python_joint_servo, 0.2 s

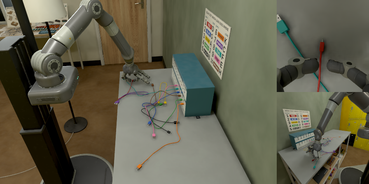R joints -50 54 -8 99 40 23 6, 472 451 22, 5 25 -97, 99 -15 1, 12, tips 0 -19 158, 30 125 157, 0 17 160, -30 125 157. Torso joints 889. Base. Camera 510 -1015 893, 0 83 -55, 100 -4 -5
arm.servo_j([-0.872, 0.946, -0.137, 1.727, 0.696, 0.406, 0.109])
arm.gripper.move(0.012)
arm.move_thumb(0.000, -0.019, 0.158)
arm.move_index(0.030, 0.125, 0.157)
arm.move_middle(0.000, 0.017, 0.160)
arm.move_ring(-0.030, 0.125, 0.157)
torso.move(0.889)
base.move(0.000, 0.000, 0.000)

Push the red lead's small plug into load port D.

arm.servo_j([-0.908, 0.967, -0.159, 1.715, 0.728, 0.381, 0.174])
arm.gripper.move(0.013)
arm.move_middle(0.000, 0.016, 0.160)
arm.move_ring(-0.030, 0.125, 0.158)
